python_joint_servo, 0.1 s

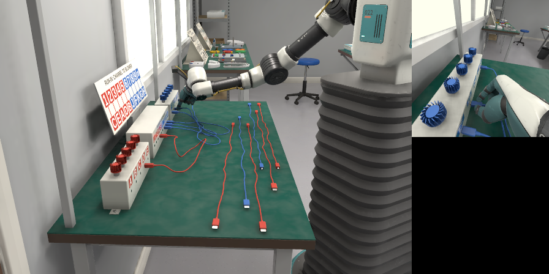R joints 24 37 49 -14 -68 129, 420 -711 51, 40 -32 -86, -60 -80 1, 0, tips 13 37 123, 16 57 126, 6 45 63, -10 43 56, -22 42 51. Torso joints 387. Base. Camera 1033 802 507, -42 -84 -35, -89 45 -1
arm.servo_j([0.412, 0.648, 0.858, -0.238, -1.182, 2.243])
arm.gripper.move(0.000)
arm.move_thumb(0.013, 0.037, 0.123)
arm.move_index(0.016, 0.057, 0.126)
arm.move_middle(0.006, 0.045, 0.063)
arm.move_ring(-0.010, 0.043, 0.056)
arm.move_little(-0.022, 0.042, 0.051)
torso.move(0.387)
base.move(0.000, 0.000, 0.000)

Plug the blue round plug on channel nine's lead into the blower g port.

arm.servo_j([0.426, 0.640, 0.851, -0.251, -1.216, 2.273])
arm.move_thumb(0.015, 0.042, 0.122)
arm.move_index(0.017, 0.051, 0.124)
arm.move_ring(-0.011, 0.043, 0.056)
arm.move_little(-0.021, 0.041, 0.052)
base.move(0.000, 0.000, 0.001)
